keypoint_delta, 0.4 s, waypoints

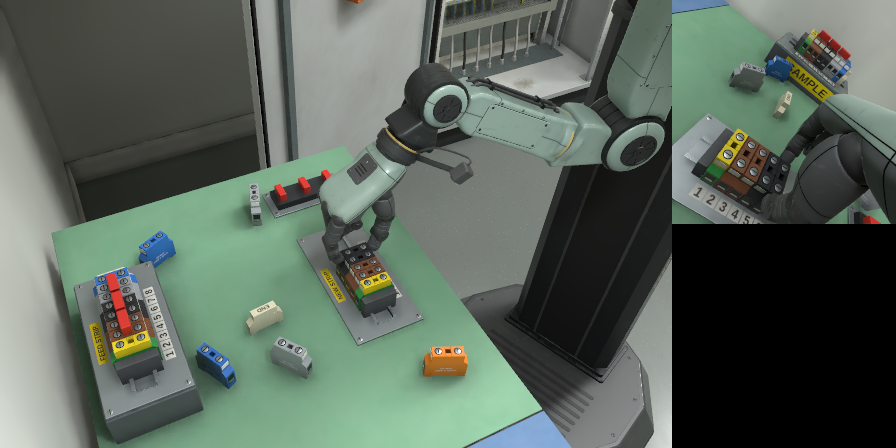R 29 731 658, -1 100 0, -90 -1 -43, 25, tips 19 26 149, 20 86 150, 8 54 76, -14 51 67. Base. Camera 794, 0 72 70, 100 0 0

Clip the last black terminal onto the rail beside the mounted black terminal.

R498477496505499501495499499t500495500i500505500m500500502r500500502 B500500500
